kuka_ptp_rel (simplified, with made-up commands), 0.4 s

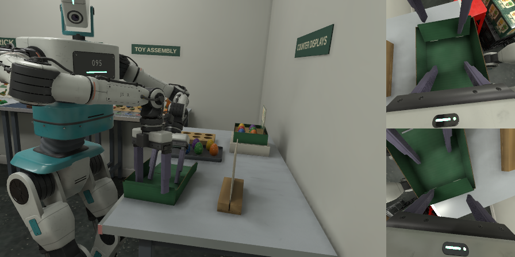R joints 86 30 -98 101 80 -84 0, 453 -119 837, 6 -7 -100, 95 -29 8, 105. L joints 60 38 -81 108 72 -57 -13, 423 11 798, 9 -51 -85, -98 -18 0, 85. Torso joints 341. Base. Camera 847 -767 1200, -37 90 -24, 92 39 5

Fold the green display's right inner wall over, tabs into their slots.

R: PTP_REL {A1 1.51, A2 -0.02, A3 -5.13, A4 9.66, A5 -12.51, A6 0.85, A7 6.34}
L: PTP_REL {A1 -0.08, A2 0.23, A3 -0.01, A4 0.17, A5 -0.03, A6 0.04, A7 -0.05}
L: GRIP(85.6)
